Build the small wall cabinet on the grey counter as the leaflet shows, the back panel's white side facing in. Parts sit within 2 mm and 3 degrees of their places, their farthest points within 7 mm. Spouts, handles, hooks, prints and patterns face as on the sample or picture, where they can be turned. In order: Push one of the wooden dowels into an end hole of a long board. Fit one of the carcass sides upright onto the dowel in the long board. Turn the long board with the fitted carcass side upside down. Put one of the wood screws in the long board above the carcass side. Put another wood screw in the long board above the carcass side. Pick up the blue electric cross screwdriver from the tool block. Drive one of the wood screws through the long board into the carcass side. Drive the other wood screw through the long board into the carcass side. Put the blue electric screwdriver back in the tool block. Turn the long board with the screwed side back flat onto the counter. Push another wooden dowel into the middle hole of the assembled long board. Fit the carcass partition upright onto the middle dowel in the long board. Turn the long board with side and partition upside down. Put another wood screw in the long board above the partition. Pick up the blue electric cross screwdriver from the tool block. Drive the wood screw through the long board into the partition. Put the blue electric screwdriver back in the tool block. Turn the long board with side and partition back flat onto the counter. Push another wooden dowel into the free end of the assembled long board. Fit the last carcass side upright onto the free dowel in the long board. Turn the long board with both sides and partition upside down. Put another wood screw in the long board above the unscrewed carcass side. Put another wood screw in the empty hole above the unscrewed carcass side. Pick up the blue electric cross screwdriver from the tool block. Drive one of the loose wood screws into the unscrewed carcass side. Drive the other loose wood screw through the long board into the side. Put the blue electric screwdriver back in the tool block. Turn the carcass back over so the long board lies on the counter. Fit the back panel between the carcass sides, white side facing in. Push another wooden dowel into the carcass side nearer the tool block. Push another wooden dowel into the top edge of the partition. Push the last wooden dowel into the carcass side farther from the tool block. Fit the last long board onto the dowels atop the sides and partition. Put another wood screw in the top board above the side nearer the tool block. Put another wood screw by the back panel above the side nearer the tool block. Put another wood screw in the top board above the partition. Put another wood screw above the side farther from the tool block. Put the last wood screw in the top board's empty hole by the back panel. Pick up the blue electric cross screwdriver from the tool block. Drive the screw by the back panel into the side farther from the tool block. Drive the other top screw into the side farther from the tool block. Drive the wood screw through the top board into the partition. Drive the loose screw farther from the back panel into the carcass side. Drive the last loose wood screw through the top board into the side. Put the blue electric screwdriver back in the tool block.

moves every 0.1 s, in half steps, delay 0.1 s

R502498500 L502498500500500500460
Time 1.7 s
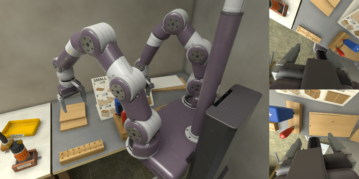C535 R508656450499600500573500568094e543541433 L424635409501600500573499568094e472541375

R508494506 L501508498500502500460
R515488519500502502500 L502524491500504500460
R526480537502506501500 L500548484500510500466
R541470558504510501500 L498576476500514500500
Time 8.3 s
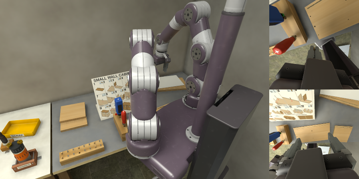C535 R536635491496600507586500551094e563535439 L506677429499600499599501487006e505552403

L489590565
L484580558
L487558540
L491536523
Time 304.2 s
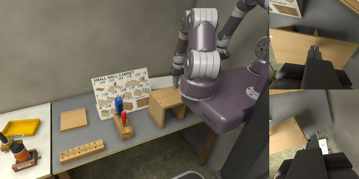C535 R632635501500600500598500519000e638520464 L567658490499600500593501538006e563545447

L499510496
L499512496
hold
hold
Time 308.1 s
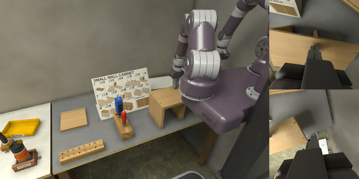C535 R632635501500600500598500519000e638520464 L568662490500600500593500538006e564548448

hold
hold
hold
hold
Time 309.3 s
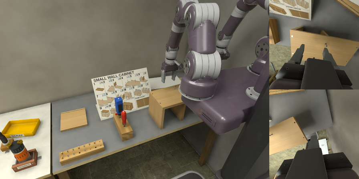C535 R632635501500600500598500519000e638520464 L550645483500600500593500538066e555534441

L388460450e442468459
L382474449e438480460
L382488447498498500500e434494469
L379496446e435500473
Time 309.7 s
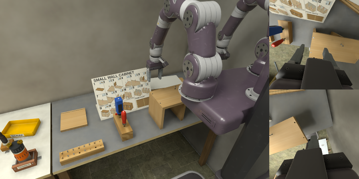C535 R632635501500600500598500519000e638520463 L526637473501600500593499538066e541526432

L377506444
L377512446
L380522448
L382532449
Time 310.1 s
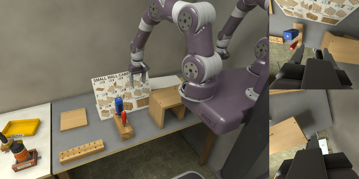C535 R632635501500600500598500519000e638520463 L499639463501600500592499538066e526527427

L393534453
L407534458
L432526468
L457516478
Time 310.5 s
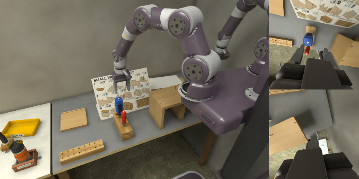C535 R632635501500600500598500519000e638520463 L478647454501600500592499538066e512535423

L479506489
hold
L502498500
hold
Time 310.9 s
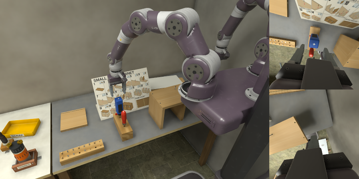C535 R632635501500600500598500519000e638520463 L473648452500600500592500538066e508538422

hold
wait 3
L504498499
hold
hold
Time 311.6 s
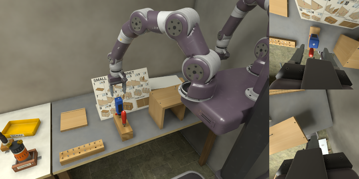C535 R632635501500600500598500519000e638520463 L474648452500600500592500538066e508538422

hold
L501508498
L501522498
L501536498
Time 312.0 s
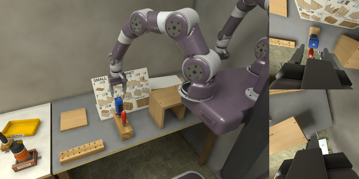C535 R632635501500600500598500519000e638520463 L474650452500600500592500538066e508539422

L500548498
L500556498
L500560498
L502560500
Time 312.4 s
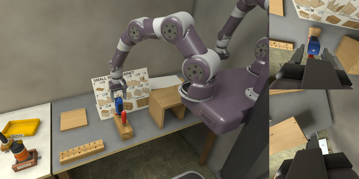C535 R632635501500600500598500519000e638520463 L473661452501600500592500538066e506547424

L502560500
L501554498
L501546498
L502532500
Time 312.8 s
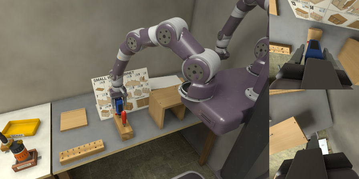C535 R632635501500600500598500519000e638520463 L473674452500600500592500538066e504558426

L502516500
L501506498
hold
hold
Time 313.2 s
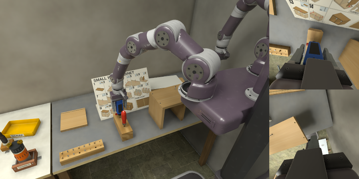C535 R632635501500600500598500519000e638520463 L473678452500600500592500538066e503563426

L502498500500500500460
L502498500500500500460
L502498500500500500460
L503498497500500500490
L503498497500500500490
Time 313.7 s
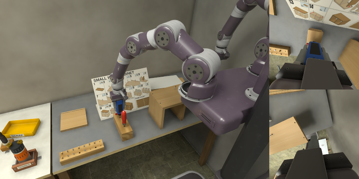C535 R632635501500600500598500519000e638520463 L473678452500600500592500539046e503563426

L501498498500500500490
hold
hold
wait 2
R500502498500492500500 L502490500
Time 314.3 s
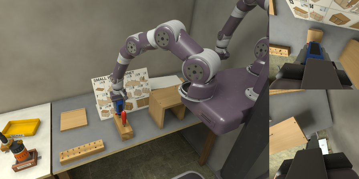C535 R632635501500600500598500519000e638520463 L473678452500600500592500539046e503563426

R495508497500482500500 L501480498
R492514494500468500500 L501464498
R490520492500456500500 L504454499
R485528491500446500500 L504444499
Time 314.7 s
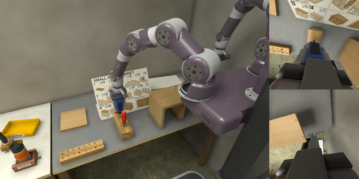C535 R630637501500600500593500536000e637521464 L473673452500600500592500539046e504559426

R480536493500442502500 L502436500
R479540491500450502500 L504432499
R479536491500464500500 L510430499
R482528492500480500500 L526428504
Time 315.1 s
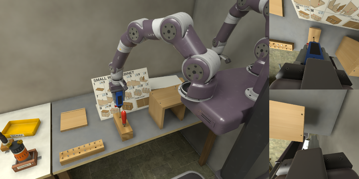C535 R626646499500600500572500569000e634526467 L474660452500600500592500539046e506548424

R488522493500490502500 L543428508
R495512495 L561428513
R501502498 L574432516
L583434520500498500500
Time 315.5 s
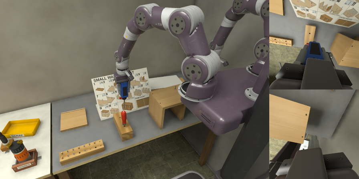C535 R623650498500600500567500574000e631530469 L484645455500600500592500539046e513534423

L584438524500494500500
L583440527501490498500
L584440530501486498500
L584440530500482498500
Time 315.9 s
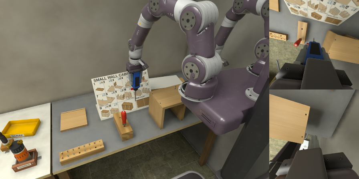C535 R623650498500600500567500574000e631530469 L502632460499600500590501544046e526522423

L584442532500478498500
L584444532501476498500
L585446534502476500500
L584458539500476498500
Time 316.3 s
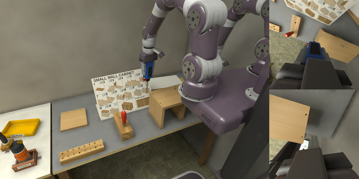C535 R623650498500600500567500574000e631530469 L520620467499600500582501558046e538514421

L582472545500478498500
L577488551501478498500
L568498549501480498500
L552500536502486500500
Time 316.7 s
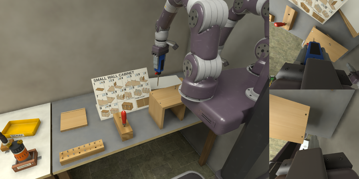C535 R623650499500600500567500574000e631530469 L537616476500600499571501570046e547512424

L534500522502492500500
L517498510
L504496501502498500500
L500498498
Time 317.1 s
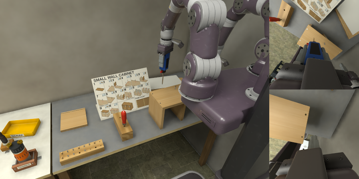C535 R623650499500600500567501574000e631530469 L543616481500600500567500574046e550514428

L500498498
hold
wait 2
R500498498
hold
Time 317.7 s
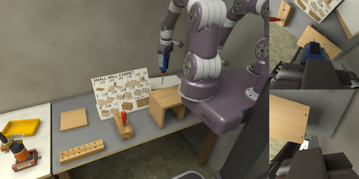C535 R623650499500600500567501574000e631530469 L543616481500600500567500574046e551514428

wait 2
B500503496
B498511486
B496521470
B495532455
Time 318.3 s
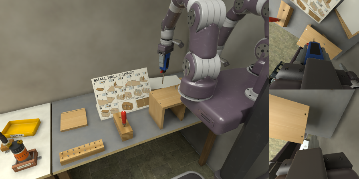C535 R624650497499600499569501572000e631530466 L544616482499600500569501572046e549514427

B494541444
B493547435
R495498497 B492550431
B493549431
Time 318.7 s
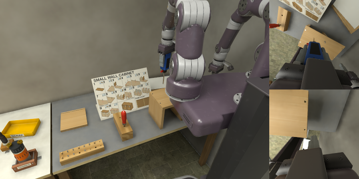C535 R627650484499600500579501561000e629530454 L545616481500600500579500561046e542514428

B494546435
B494542442
B494534452
B496523467
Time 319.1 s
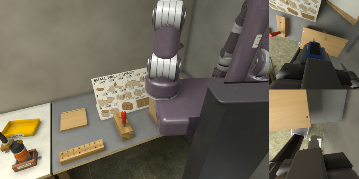C535 R627650469499600500590501544000e624531439 L547616482500600500590500544046e534514430

B498513482
hold
R506500499500500500500
hold
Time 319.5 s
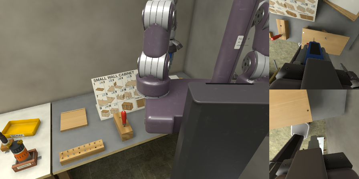C535 R627650464500600500593500538000e622531434 L547616482500600500592500538046e531514431

hold
hold
hold
R498498499
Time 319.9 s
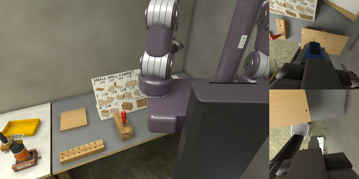C535 R628650464500600500592500538000e622530434 L548616482500600500592500538046e532514431

hold
hold
hold
R493506498 L511496501
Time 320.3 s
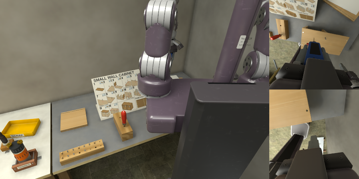C535 R627650464500600500592500538000e622530434 L548616482500600500592500538046e531514431

R487516499 L526496506
R485522500 L547496513
R486522501 L565494519
R488516501 L571494521
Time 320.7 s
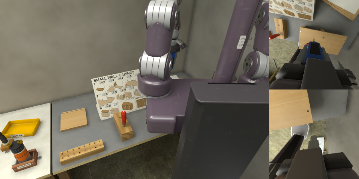C535 R625653464500600500592500538000e621533436 L553616484499600500592500538046e535515432

R492510500 L569494520500502498500
R495506497 L550494512
R497500497 L528496505
L511496501
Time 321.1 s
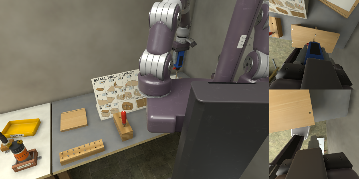C535 R624656465500600500592500538000e620535437 L567615488500600500593501538046e542520436

hold
hold
hold
hold
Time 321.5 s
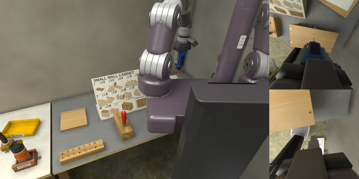C535 R623656464500600500592500538000e620535437 L569615489500600500593500538046e542520436

hold
L499496496
hold
L497496495
R497498497
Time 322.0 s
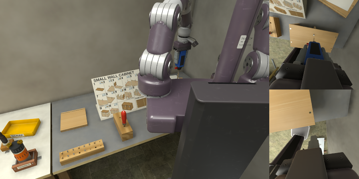C535 R624656464500600500592500538000e620535437 L569615488500600500593500538046e543520436

hold
hold
hold
R497510505 L498500500
R493522512 L495504503
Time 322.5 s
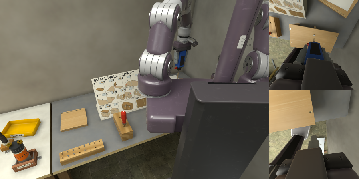C535 R623656464500600500592500538000e620535437 L569615488500600500593500538046e542520436

R490534517 L495504505
R486538520 L495504503
R489534515502502500500
R494524508
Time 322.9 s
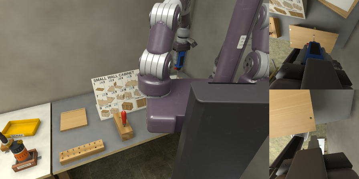C535 R622663468500600500592500538000e619542441 L568617490500600500593500538046e542521437

R497514503
R496510501 L499496496
hold
hold
